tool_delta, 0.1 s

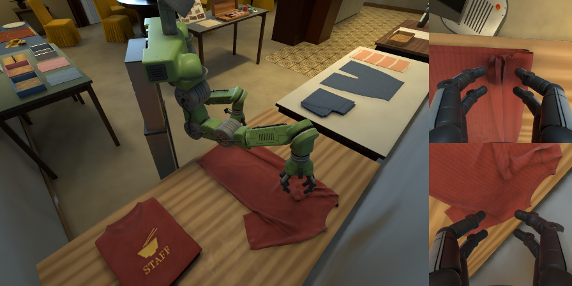R 304 693 438, 14 98 -15, 97 -17 -17, 45, tips 19 -31 147, 18 31 147, -18 31 147, -18 -31 147. L 110 824 891, 0 100 0, 71 0 70, 45, tips 18 30 147, 18 -31 147, -18 -31 147, -18 30 147. Base. Camera 1694, -1 71 70, 100 2 0

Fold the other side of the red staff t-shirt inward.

R502501500500500500501t500500500i500500500m500500500r500500500 L501502500500500500501t500500500i500500500m500500500r500500500 B490493500
